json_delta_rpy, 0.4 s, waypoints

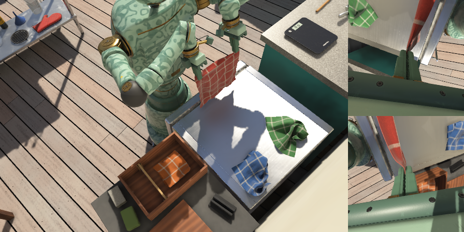R 377 -32 269, 31 1 -95, 95 1 31, 2. L 376 180 270, 31 0 -95, -95 -1 -31, 2. Base. Camera 901 -466 1177, -43 23 -87, 62 77 -10

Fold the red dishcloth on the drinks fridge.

{"right": {"position": {"x": 34.6, "y": 0.1, "z": -31.1}, "rotation": {"roll": 0.0, "pitch": -0.3, "yaw": -0.2}, "grip": 0.00}, "left": {"position": {"x": 34.1, "y": -0.1, "z": -31.8}, "rotation": {"roll": 0.1, "pitch": 0.1, "yaw": 0.0}, "grip": 0.03}, "base": {"forward": 0.0, "left": 0.2, "turn_left": 0.0}}
